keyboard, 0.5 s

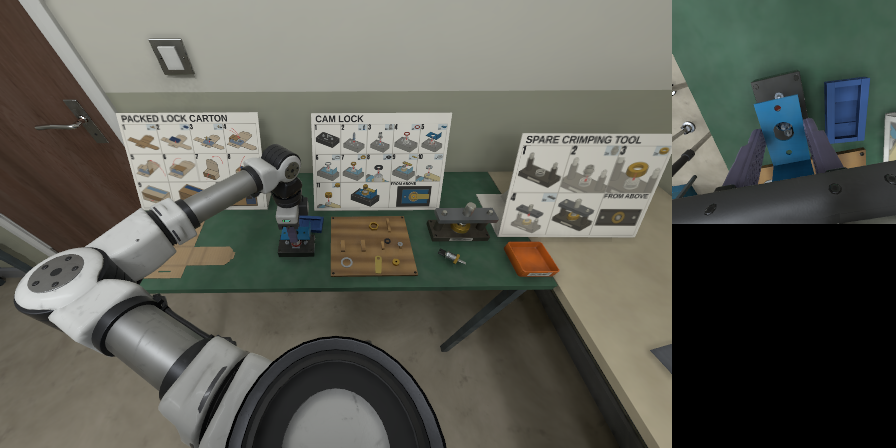R -114 549 437, 0 100 -1, -1 1 100, 43. Base. Head 0 50. Camera 633, 0 77 64, 100 0 0

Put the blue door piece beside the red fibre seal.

> d1 f22 i1 j1 x10
